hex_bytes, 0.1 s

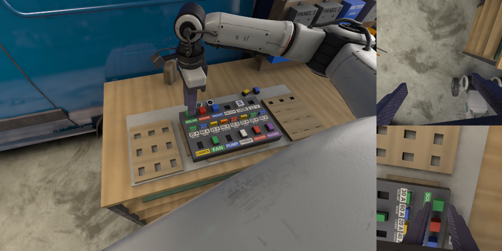R 5 417 386, 0 100 0, -27 0 96, 34. L -484 228 -14, 0 100 0, 77 0 64, 128. Base. Head -28 53. Camera 504, 0 80 59, 100 0 0

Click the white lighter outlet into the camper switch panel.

7228737B57FD8007ABBB2800800800800800800000800800800800800
